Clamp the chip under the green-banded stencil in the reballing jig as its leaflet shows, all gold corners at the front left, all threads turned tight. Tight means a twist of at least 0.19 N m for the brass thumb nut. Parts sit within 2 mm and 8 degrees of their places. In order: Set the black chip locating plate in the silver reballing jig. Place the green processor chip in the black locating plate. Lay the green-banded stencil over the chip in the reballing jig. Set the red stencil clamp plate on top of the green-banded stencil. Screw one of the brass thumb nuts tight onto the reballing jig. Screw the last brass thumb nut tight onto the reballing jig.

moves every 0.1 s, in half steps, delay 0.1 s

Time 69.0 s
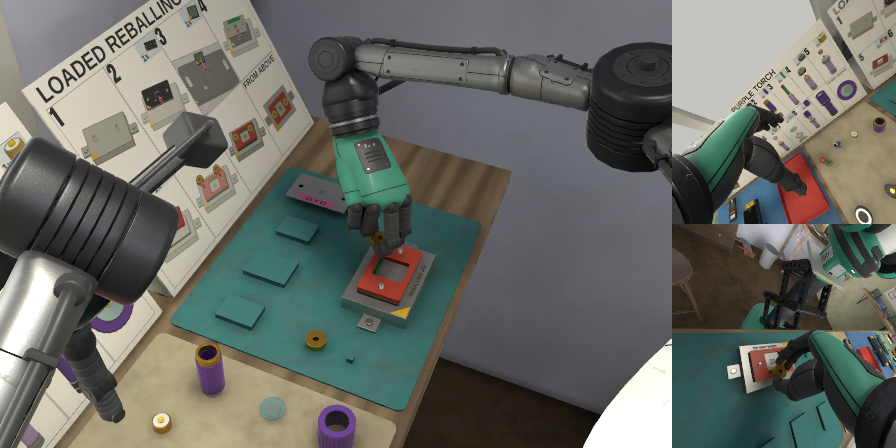C542 R520654414499600500554501416017t515530624i524562626m506562625r490541557l479541552e573591394 L451602324500600500587500451096t515512623i521394624m504394625r487393622l472396602e457581232

R532516506500478496500
R518512503
Rr499501499
hold
hold
hold
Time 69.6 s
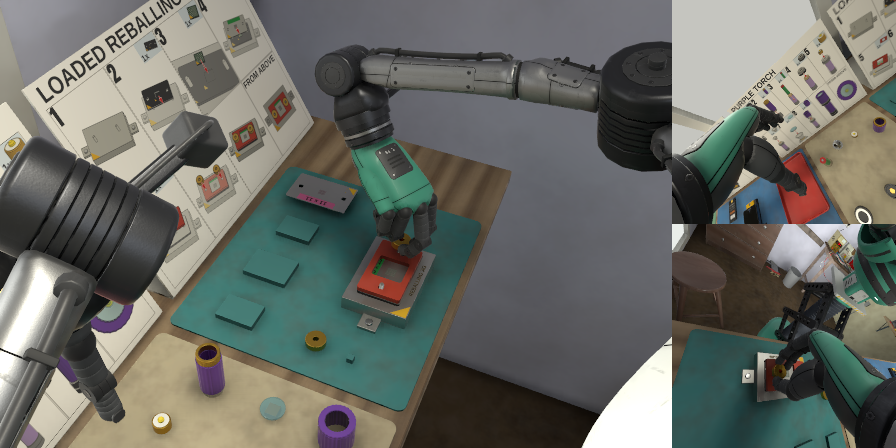C542 R524656415500600500562500421017t515530624i524562626m506562625r490543556l478542551e575592394 L452602324500600500587500451096t515512623i521394624m504394625r487393622l472396602e457581232

R502500500
R502502500
R502506500
R502506500
R500506500
R500506500
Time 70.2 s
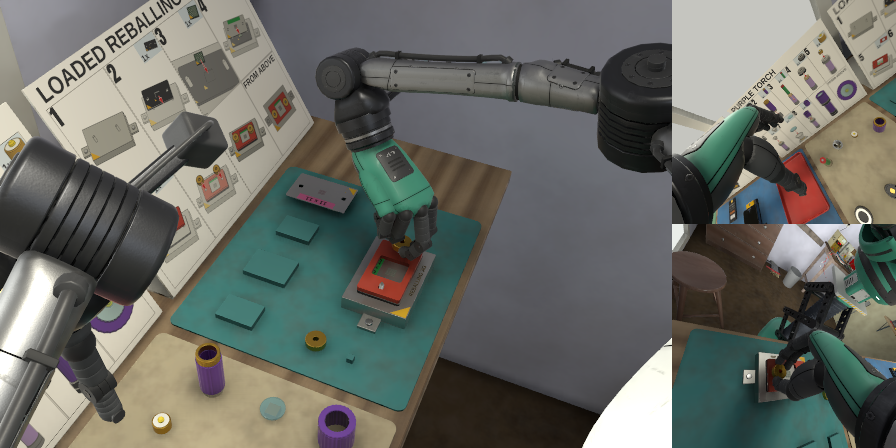C542 R525657416500600500562500421017t515530624i524562626m506562625r490543556l478542551e575592394 L452602324500600500587500451096t515512623i521394624m504394625r487393622l472396602e457581232

R500506498
R500504498
R500498500
R500498500
hold
Rt501515495
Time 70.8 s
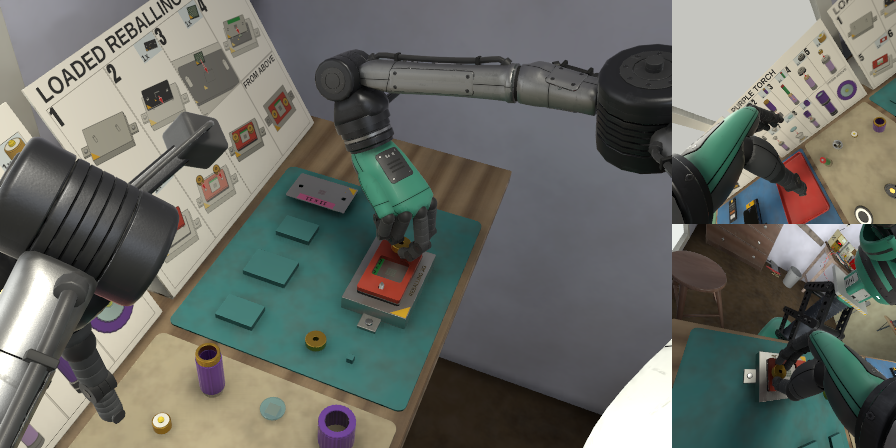C542 R524658416501600500562500421017t515530624i524562625m506562625r490543556l478542551e575593394 L452602324500600500587500451096t515512623i521394624m504394625r487393622l472396602e457581232

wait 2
R500500498500544502500
R500500498500588502500
R502500500500612502500
R502500500500612500500e580502495
R500500500500612502500
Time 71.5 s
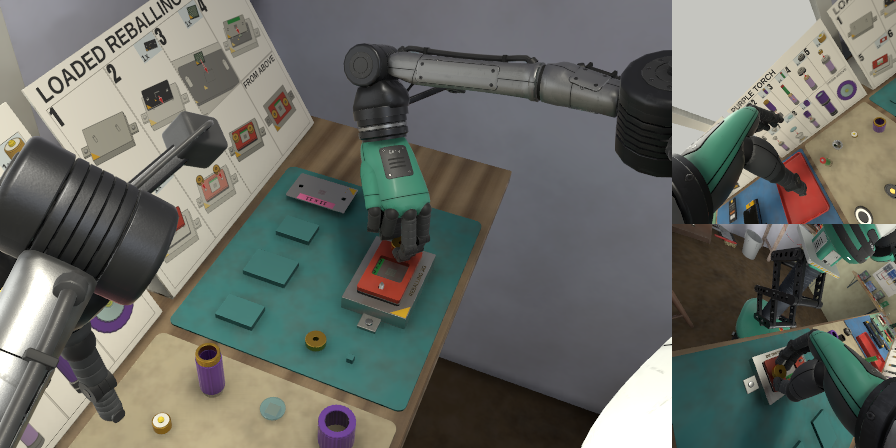C542 R525658416500600500507500400017t513530624i524562625m506562625r490543556l478542551e587594394 L452602324500600500587500451096t515512623i521394624m504394625r487393622l472396602e457581232

R500500500500612502500
R500500500500612502500
R500500502500612502500
R500500502500614502500
R500500500500612502500
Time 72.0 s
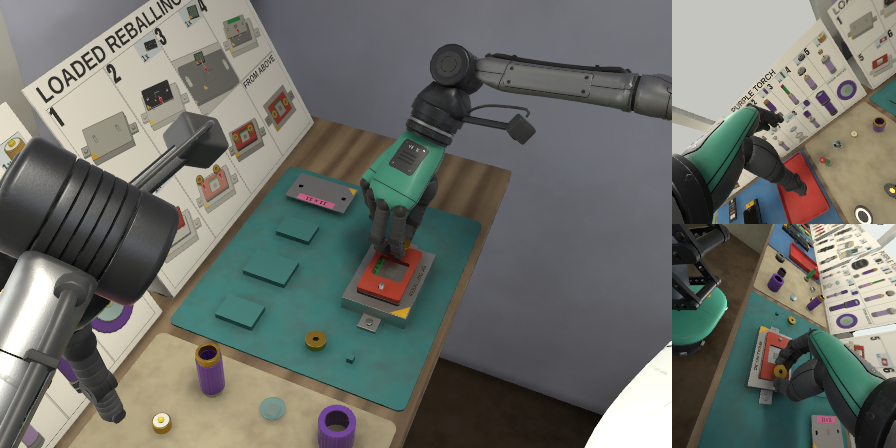C542 R525658416501600500421501439017t513530624i524562625m506562625r490543556l478542551e612595388 L452602324500600500587500451096t515512623i521394624m504394625r487393622l472396602e457581232

R500500500500604502500e573506459
R500500502500598502500
R500500502500592502500
R500500500500588502500e527498482
R500500500500588500500t504515496
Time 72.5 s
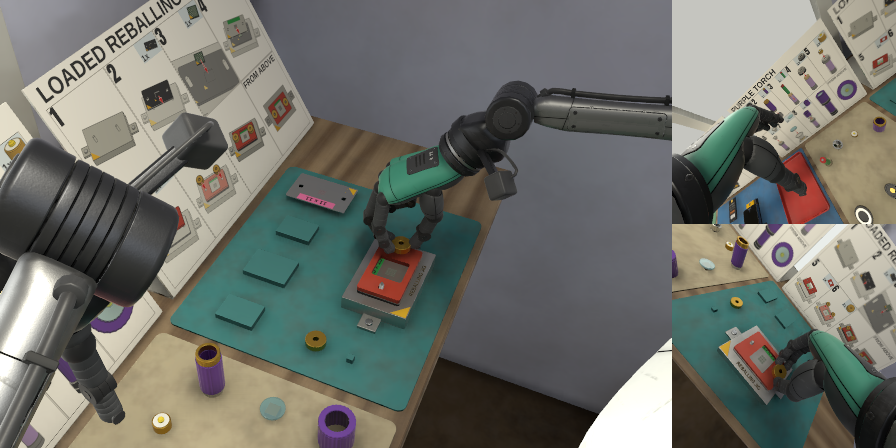C542 R525658416501600500403501523017t513530624i524562625m506562625r490543556l478542551e625595381 L452602324500600500587500451096t515512623i521394624m504394625r487393622l472396602e457582233

R500500500500590500500
R500500500500592500500
R500500500500598500500
R500500500500608500500
R500500500500612498500
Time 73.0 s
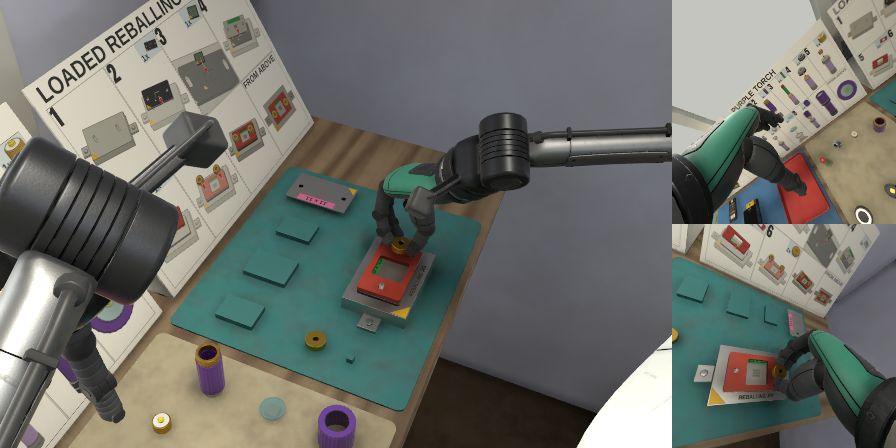C542 R525658416499600500450500587017t514530624i524562626m506562625r490543556l478542551e620595384 L452602324500600500587500451096t515512623i521394624m504394625r487393622l472396602e457582233

R500500500500614498500e402500550
R500500500498614498500
R500500500498614498500e387488536
R500502500498614496500
R500498500498614496500
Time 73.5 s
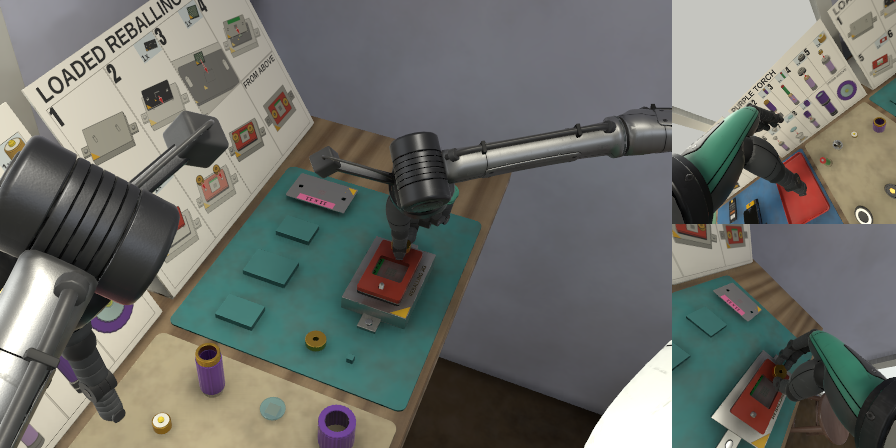C542 R525658416498600500546501589017t514530624i524562625m506562625r490543556l478542551e595594393 L452602324500600500587500451096t515512623i521394624m504394625r487393622l472396602e457582233

R500500498498586496500
R500500498498544496500
hold
hold
hold
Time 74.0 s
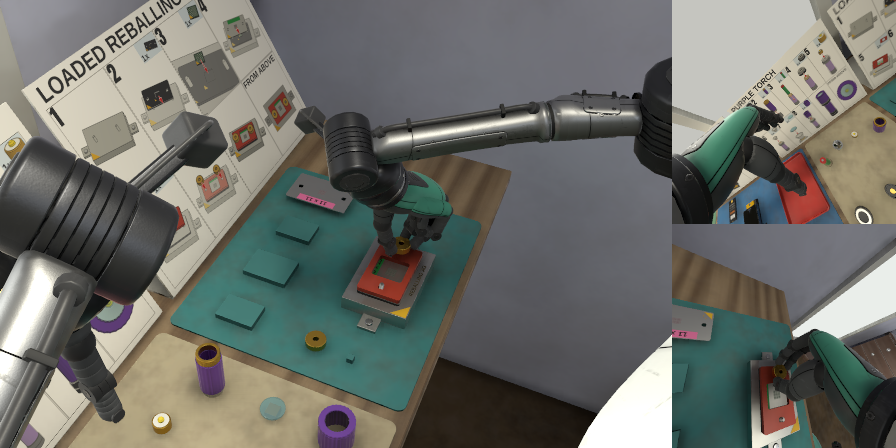C542 R525658416500600501582500557017t514530624i524562625m506562625r490543556l478542551e586595394 L452602324500600500587500451096t515512623i521394624m504394625r487393622l472396602e457581233

Rt501507498i499496499m500498499
R500500500500496500500t499500500i499500500m500501500
R500500500500486500500t500499500i500501500
R500502500500470500500t500498500i500501500m500501500
R500502500500438500500t500498500i500502500m500502500
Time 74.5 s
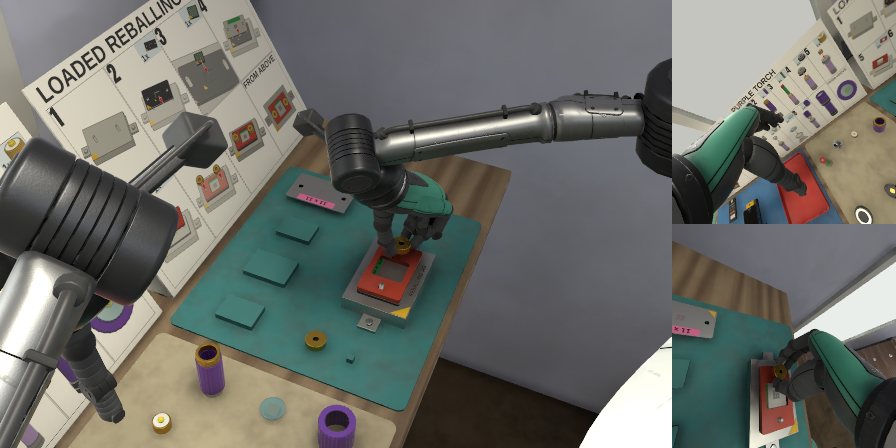C542 R525658416500600500576500565021t514528624i524564626m506563625r490543556l478542551e588595394 L452602324500600500587500451096t515512623i521394624m504394625r487393622l472396602e457581233

R498502500500410502500t500497500i500503500m500504500
R500500498500394502500t501495500i500507500m500507500r500498503l500499501
R502498498500390500500t501496500i500505500m500505500r500498506l501498505
R502498498502390500500r500499504l500499504
R502498500502390502500r500501505l500499503
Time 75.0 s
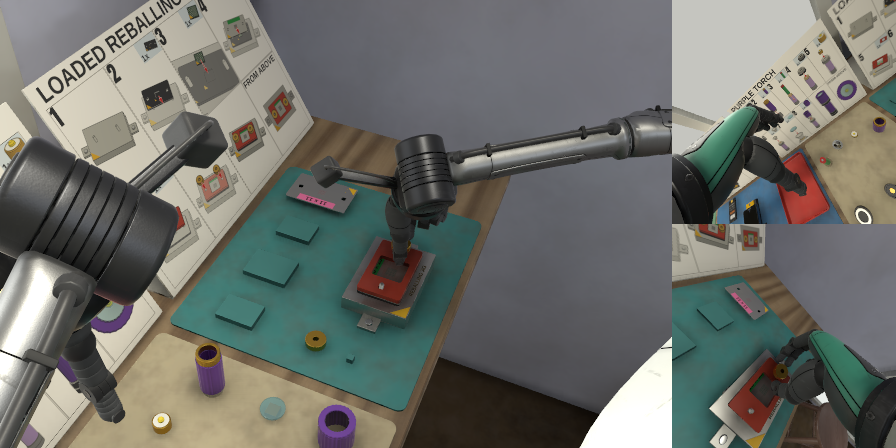C542 R525658416501600500498500600032t515523624i524570626m506570625r490541560l478540555e609596389 L452602324500600500587500451096t515512623i521394624m504394625r487393622l472396602e457582233

R502498500500390502500m501500500r500500505l501498503
R502498500500392502500l501498503
R502498502500400502500r500499503
R502498502500408502500l500500501e536502478
R502498502500414504500l500501501
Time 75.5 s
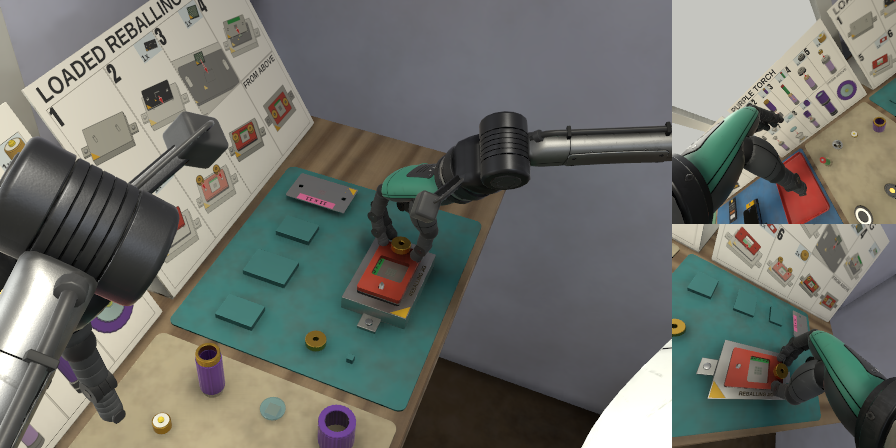C542 R525659416502600500419501559033t515523624i524570626m507570625r490540566l479538558e625595381 L452602324500600500587500451096t515512623i521394624m504394625r487393622l472396602e457581233

R500498504500416504500
R502500504500416502500l501501501
R500498502498412502500
R500498502498408500500
R498498502500402500500
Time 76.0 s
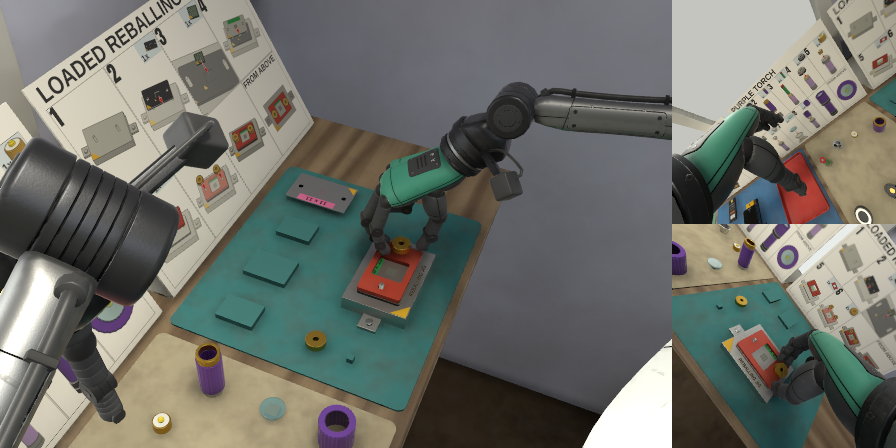C542 R525658416501600501401501486033t515523624i524570626m507570625r490540566l479539559e621596384 L452602324500600500587500451096t515512623i521394624m504394625r487393622l472396602e457581232

R498498500500396500500
R498498500498392500500
R498498500498390500500e401492539
R498498500500390500500
R498496500502390498500
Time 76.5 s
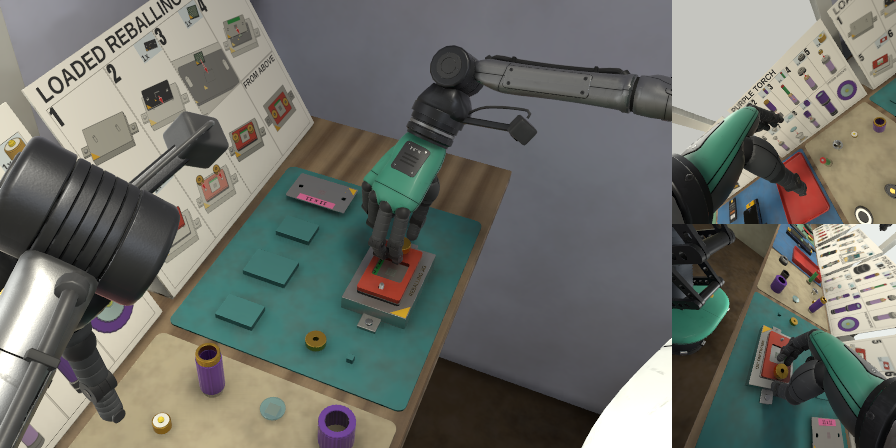C542 R525658416499600501453500412033t515523624i524570626m507570625r490540566l479539559e599594393 L452602324500600500587500451096t515512623i521394624m504394625r487393622l472396602e457581232

R500500498500388496500
R498500500500388496500e401496509
R498500500500390496500
R498498500502390498500
R500498498502418498500
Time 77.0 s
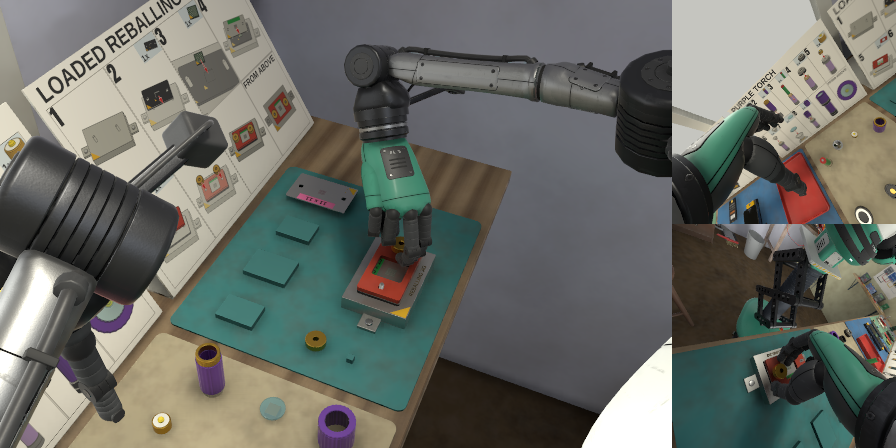C542 R525658416499600500547500412033t515523624i524570626m507570625r490540566l479539559e578594394 L451602324500600500587500451096t515512623i521394624m504394625r487393622l472396602e457581232

R500498500500458496500
hold
hold
Rt500501500i500498500
R502500500502502500500t500505500i500493500m500495500
hold
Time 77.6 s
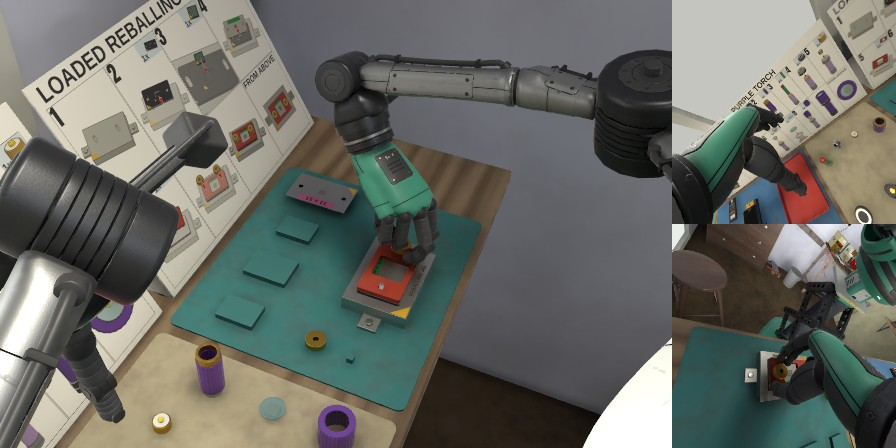C542 R525658416500600500562500422032t515524624i524569626m507570625r490540566l479539559e575594394 L452602324500600500587500451096t515512623i521394624m504394625r487393622l472396602e457581232

R500500500500502500500t500505500i500493499m500495500e502492498
R500498498500502500500t500505500i500493499m500495500
R500498500500504500500t500504500i500498500m500495500
R500498500500512500500t500500499m500499500
R500500500500548502500t501506499i499497499m499498499
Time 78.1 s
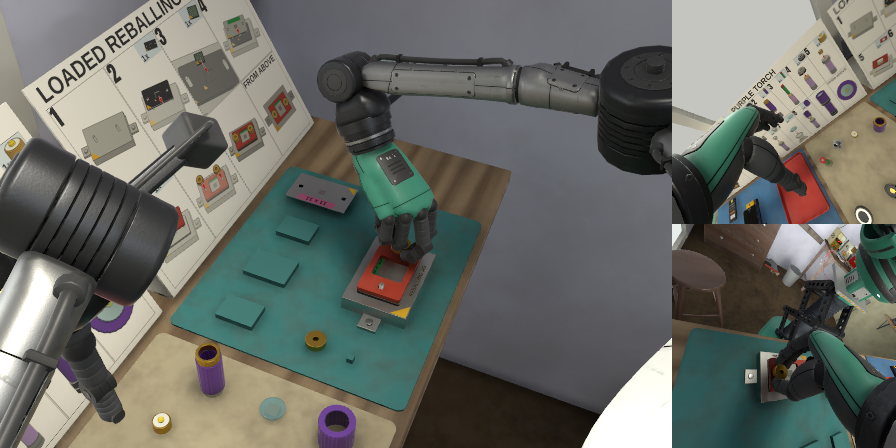C542 R525658416500600500560500420020t515529625i524563626m507564626r490540566l479539559e576593394 L452602324500600500587500451096t515512623i521394624m504394625r487393622l472396602e457581232

R500500500500586502500t501510497i499494498m499496498r500500497l500500497
R502500502500606502500t501511497i499493498m500495498
R502500500500610500500t502511497i499493498m500495498r500500497e576500497
R502500500500612502500t502512496i498492497m500494497r500500497l501501498
R502500500500612502500l501501498
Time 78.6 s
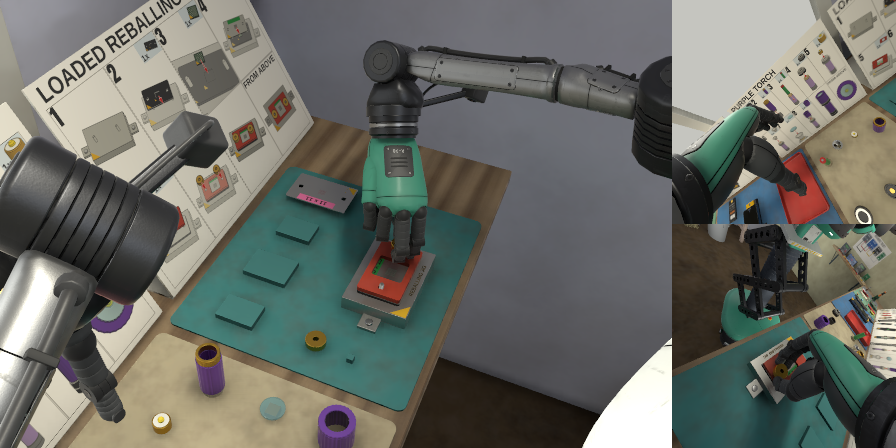C542 R525658416501600501485501401018t514531624i524562626m506564625r490540563l479539556e592594394 L452602324500600500587500451096t515512623i521394624m504394625r487393622l472396602e457581232

R502500500500612502500r500500497l501501498
R502498500500612502500t502512497r500500497l500500498
R502498500500612504500l500500498
R502498500500610504500r500501497l500500498
R500498500502604502500
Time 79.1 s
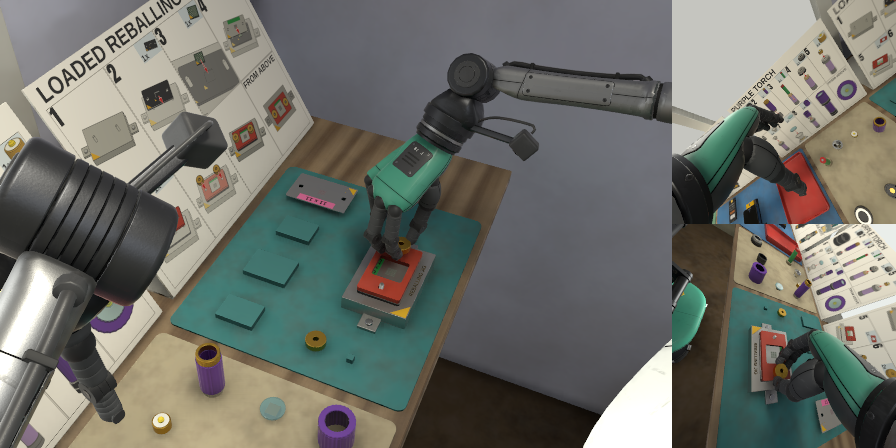C542 R525659416501600500409501458017t515531624i524563625m506563625r490540559l479540553e617595386 L452602324500600500587500451096t515512623i521394624m504394625r487393622l472396602e457581232

R500498500502594502500e554504468
R500498500502588502500i499491497r500501499l500501499
R500500500500586502500
R500500500500586500500
R500500498500590500500r500501499
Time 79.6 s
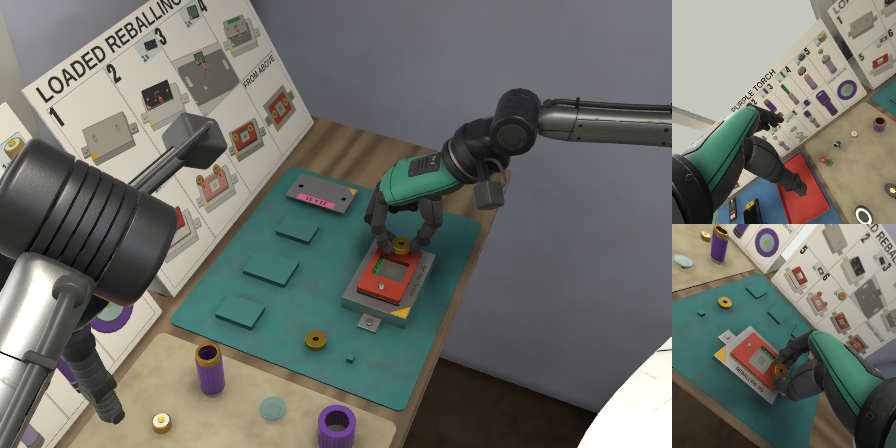C542 R525659416500600500407500537017t515531624i525562625m506563625r490541557l478541551e626595380 L451602324500600500587500451096t515512623i521394624m504394625r487393622l472396602e457582233

R500498500500592500500
R498498500500598502500
R498500500500604500500
R498500500500610500500
R498498500500612498500e405502548
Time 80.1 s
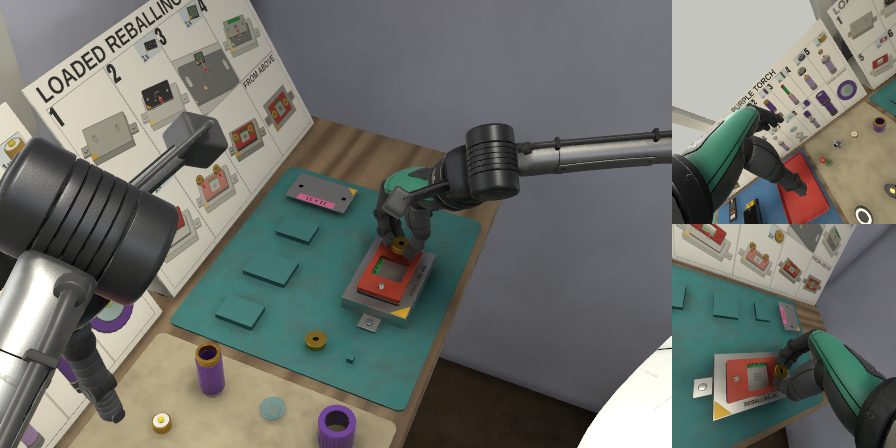C542 R525659416500600500467500595017t514531624i525562625m506563625r490542556l478541551e615596387 L452602324500600500587500451096t515512623i521394624m504394625r487393622l472396602e457582233

R500498500500614498500
R500498500500614498500e393494535
R500500500500614498500
R500498500498612498500
R500498500498588498500
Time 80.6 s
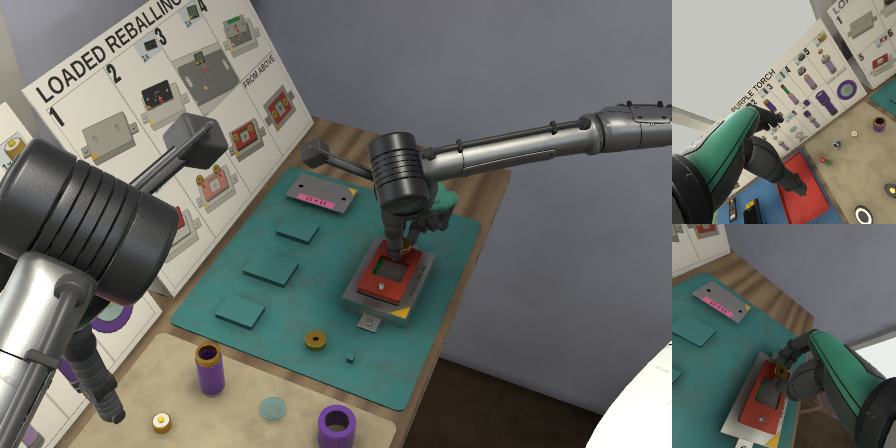C542 R525658416499600501562500579017t514530624i525561625m506563625r490542556l478541551e591596394 L451602324500600500587500451096t515512623i521394624m504394625r487393622l472396602e457581232

R500498500498546498500t504513496m500495499r499501500
Re486494501
Rt504511497i498494498m500496499
Rt503509498i498495499m500497499
hold
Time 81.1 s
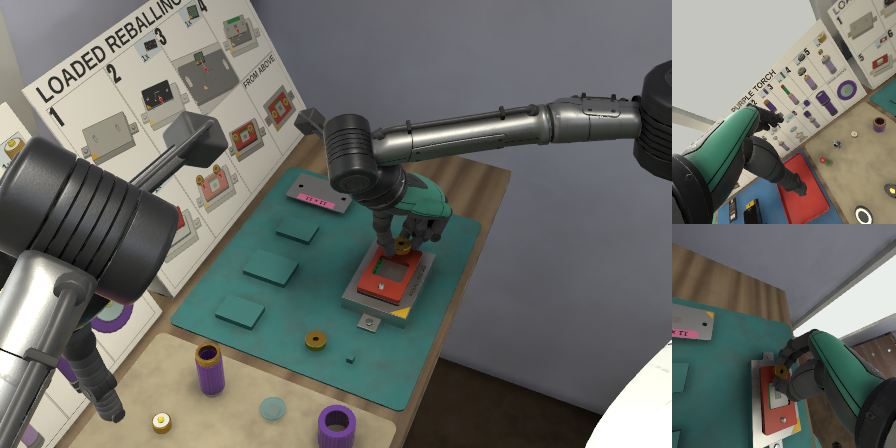C542 R525658416500600501582500557018t515530624i524562625m506563625r490543556l478541551e586595394 L452602324500600500587500451096t515512623i521394624m504394625r487393622l472396602e457581232

Rt501505499i499497499m500498499
Rt499500500i501499500m500499500
R500498498500492500500t500499500i501500500m500501500
R500498498500480500500t500499500i500501500m500502500
R500500500500456500500t500498500i500502500m500503500
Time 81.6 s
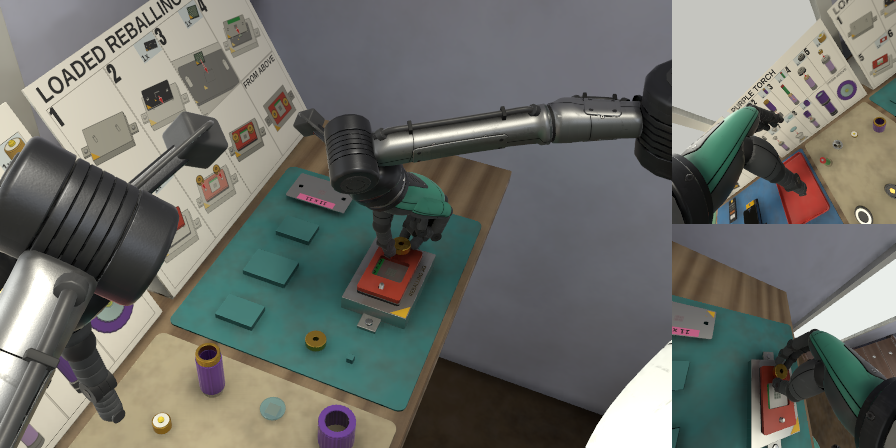C542 R525658416500600500578500562021t514528624i525563626m506565625r490543556l478541551e587595394 L452602324500600500587500451096t515512623i521394624m504394625r487393622l472396602e457581232

R500500500500424500500t500497500i500503499m500503500
R502500498500400500500t500495500i500506500m500505500r500498503l500500502
R502498498500392500500t501496500r501497504l500499503
R502500498500390500500i499504500r500498506l501498506
R502500500502390502500
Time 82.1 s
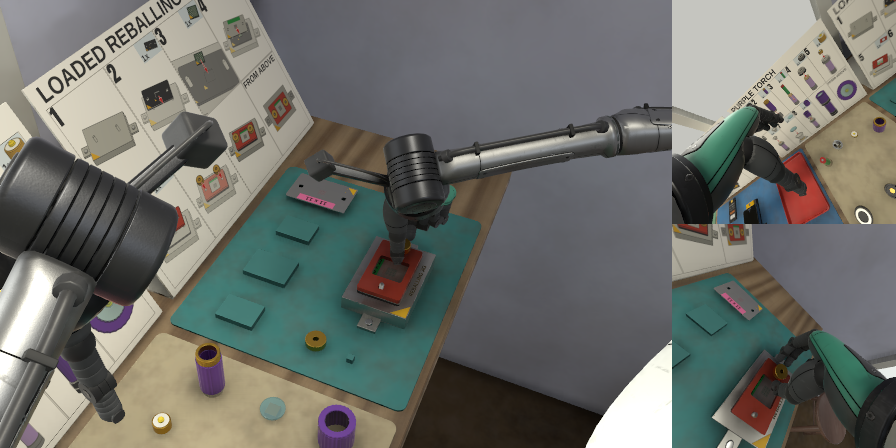C542 R524658416501600500508500600032t515523624i524570625m506570625r490540560l478540554e606595390 L452602324500600500587500451096t515512623i521394624m504394625r487393622l472396602e457581232

R502500498500390502500l500500503e597502452
R502498498500390502500r500500502l500500502
R502498500500394502500r500500502l500500502
R502498502500402502500e546502473
R502498502500410502500r500500502
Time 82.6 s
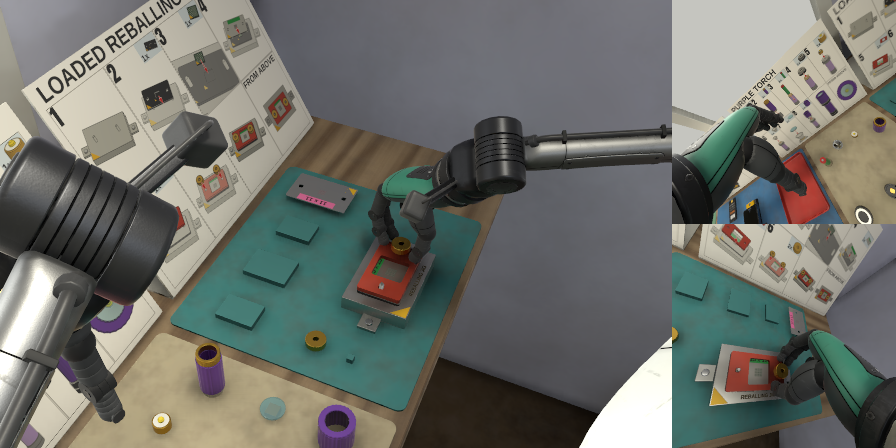C542 R525659416502600500424501565033t515523624i524570625m506570625r490540565l478539559e625595381 L452602324500600500587500451096t515512623i521394624m504394625r487393622l472396602e457581233

R500498502500414504500
R502500504500416504500
R500498504500414502500
R500498502500410500500
R500498500498406500500
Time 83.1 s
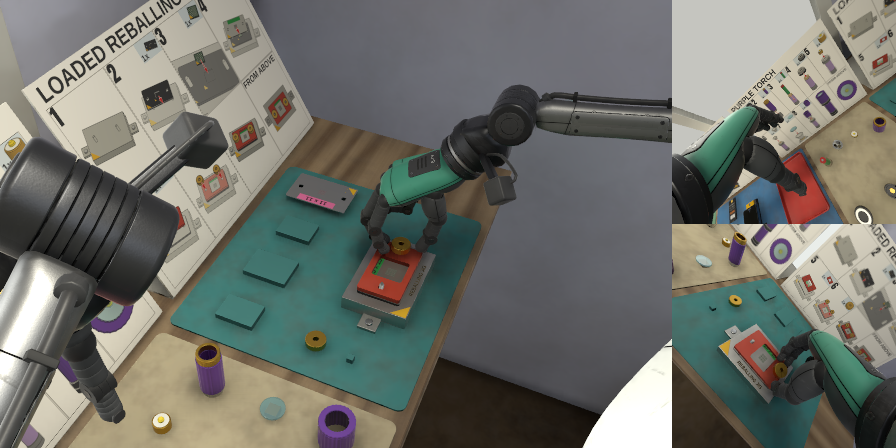C542 R525659416501600501400501494033t515523624i524570625m506570625r490540566l478540559e622595383 L452602324500600500587500451096t515512623i521394624m504394625r487393622l472396602e457581232

R500500500498400500500
R498498502498394500500
R498498500500390500500
R498498500500390500500e397492537
R498500500500390498500
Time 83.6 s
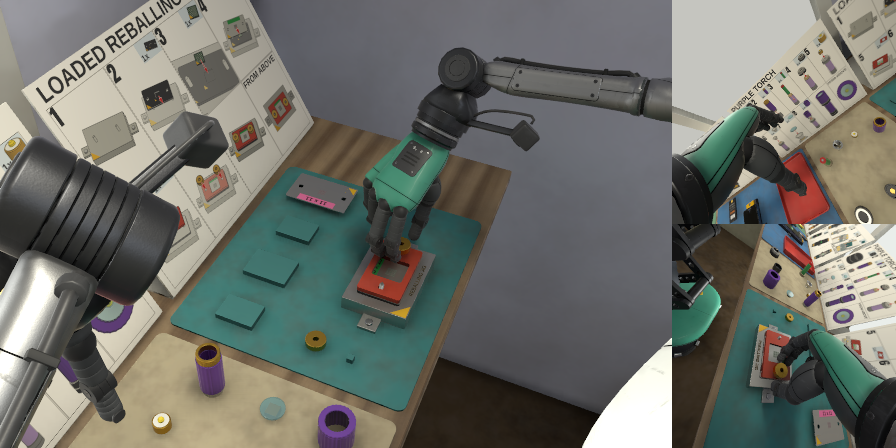C542 R525659416499600501445500417033t515523624i524570625m506570625r490540566l478540559e602595392 L452602324500600500587500451096t515512623i521394624m504394625r487393622l472396602e457581232

R498496500500390498500
R500502498500390496500
R500500500500390496500e411496506
R498500500500390496500
R498498500502400496500
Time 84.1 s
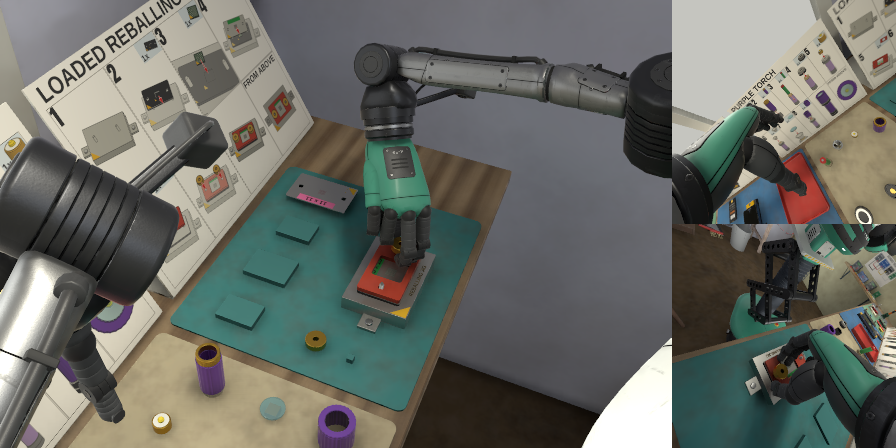C542 R525658416499600500537500407033t515523624i524570625m506570625r490540566l478540559e579594394 L451602324500600500587500451096t515512623i521394624m504394625r487393622l472396602e457582233

R500498498502436496500
hold
R502500500500496498500
hold
hold
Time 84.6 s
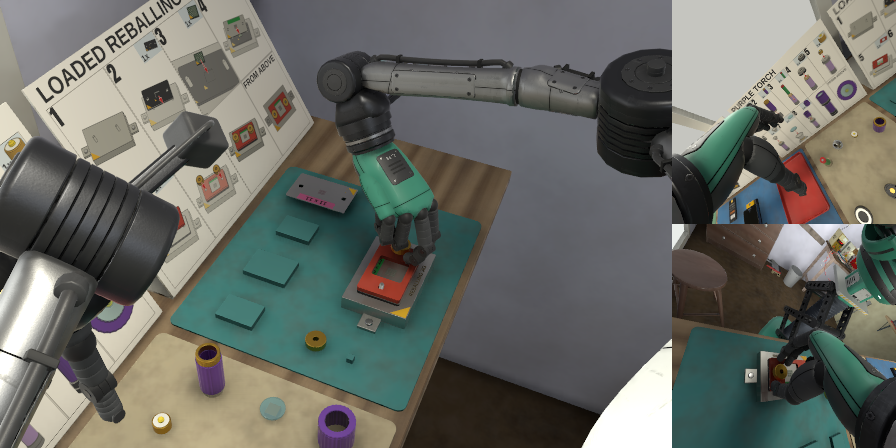C542 R525658416500600500562500421033t515523624i524570625m506570625r490540566l478540559e575594394 L452602324500600500587500451096t515512623i521394624m504394625r487393622l472396602e457581233

Rt500504500i500497500m500496500
R500498498500502500500t500505500i500496500m500495500
Rt500505500i500496500m500495500
R500500500500504500500t500505500i500496500m500495500
R500500500500504500500t500504500i500496500m500495500
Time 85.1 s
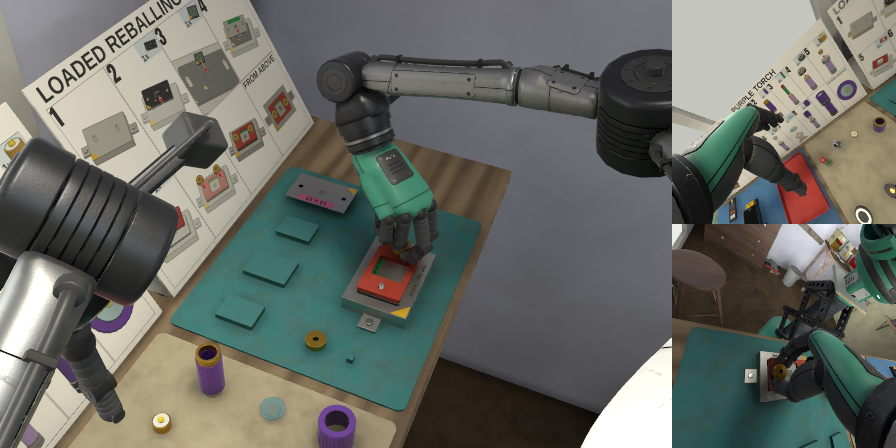C542 R525658416500600500561500421022t515528624i524566625m506565626r490540566l478540559e575594394 L452602324500600500587500451096t515512623i521394624m504394625r487393622l472396602e457581233

R500500500500512500500t500502500i500496500m500494500
R502500500500546500500t500499500i500495500m500500499e520496499
R502500500500586502500t500504499i500499500m500497499
R502500502500608502500t501511497i499498499m500495498r500500498l501500499
R502500502500612502500t502516496i499496498m499492497r500500497l501500497
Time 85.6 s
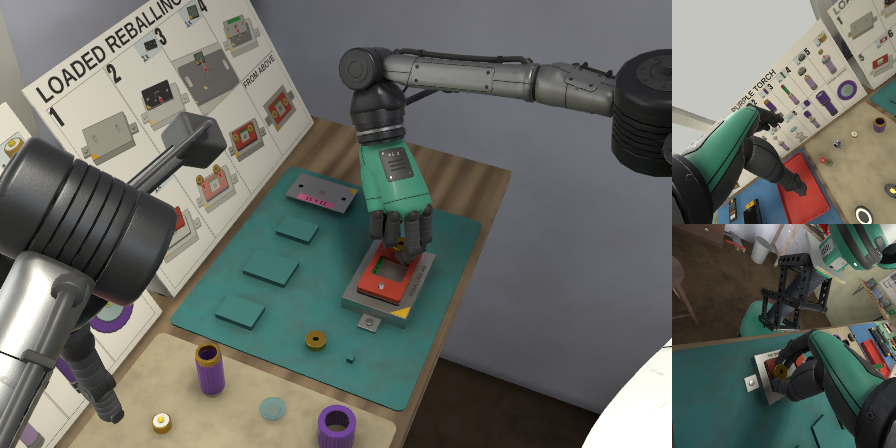C542 R525659416500600501515501401019t514529624i524563625m507564626r490540566l479540559e583594394 L452602324500600500587500451096t515512623i521394624m504394625r487393622l472396602e457581232

R502498502500612502500t502516495i499494498m499491496
R502498500500612502500t502514496r500500497
R502498500500614502500r500500497l500500498
R502498500500614502500l500500498
R502498500500612502500r500500497l500501498
